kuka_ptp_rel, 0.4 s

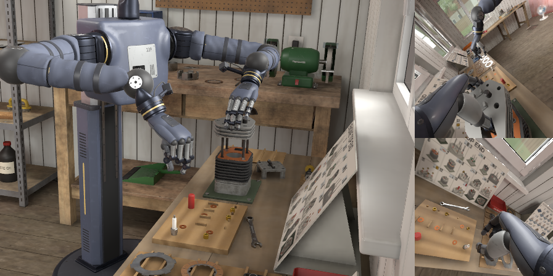R joints 94 66 -98 102 73 -52 31, 586 -319 171, 0 0 -100, 98 21 0, 10, tips 15 29 124, 15 64 125, 7 44 74, -10 40 66, -21 39 60. L joints 81 42 -82 108 91 -44 -5, 501 13 200, 3 -22 -97, -36 91 -22, 95, tips 16 8 124, 21 -104 125, 4 -101 125, -12 -100 122, -36 -121 89. Torso joints 639. Base. Camera 1395 -1182 608, -61 74 -29, 76 65 4

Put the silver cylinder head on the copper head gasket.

R: PTP_REL {A1 -0.18, A2 0.01, A3 -0.09, A4 -0.01, A5 -0.17, A6 0.23, A7 0.08}
L: PTP_REL {A1 -4.24, A2 -0.20, A3 -2.47, A4 -0.95, A5 -3.53, A6 4.07, A7 -1.53}
L: GRIP(80.1)
SET_torso({t1 1.8})
